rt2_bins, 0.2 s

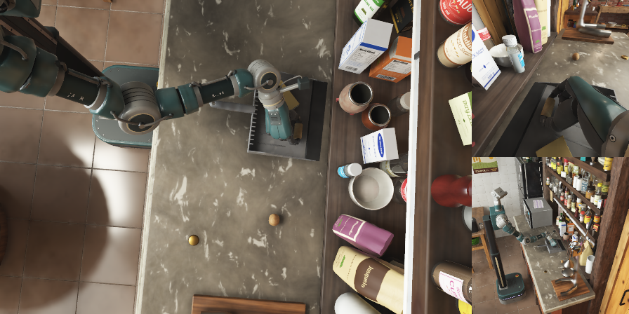R 691 -189 26, 58 -2 -81, -3 -100 0, 25, tips 14 18 124, 15 72 125, 6 45 62, -10 43 56, -22 42 51. Camera 513 -368 1048, 0 9 -100, 100 8 1

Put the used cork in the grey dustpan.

0 128 128 129 128 128 128 191 128 119 129 127 138 130 128 128 129 128 128 128 128 128 128
